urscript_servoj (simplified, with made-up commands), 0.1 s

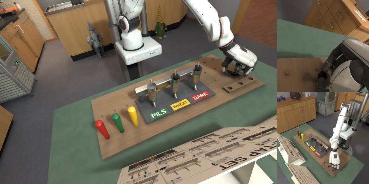R joints -24 35 95 44 25 -75, 655 360 7, 2 2 -100, 63 77 3, 5, tips 25 46 154, 26 84 156, 9 62 94, -14 58 83, -30 58 75. Torso joints 462. Base. Camera 1019 -262 518, -69 16 -70, 36 92 -14
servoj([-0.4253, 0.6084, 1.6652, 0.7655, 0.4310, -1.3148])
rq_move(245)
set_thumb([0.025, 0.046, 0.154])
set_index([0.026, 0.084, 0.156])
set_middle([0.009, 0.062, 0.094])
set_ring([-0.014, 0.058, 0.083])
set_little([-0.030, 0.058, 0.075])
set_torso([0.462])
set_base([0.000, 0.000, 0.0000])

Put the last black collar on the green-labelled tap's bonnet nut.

servoj([-0.4266, 0.6000, 1.6647, 0.7446, 0.4372, -1.2956])
rq_move(255)
set_thumb([0.025, 0.051, 0.153])
set_index([0.026, 0.080, 0.154])
set_middle([0.009, 0.062, 0.091])
set_ring([-0.014, 0.059, 0.080])
set_little([-0.030, 0.059, 0.073])
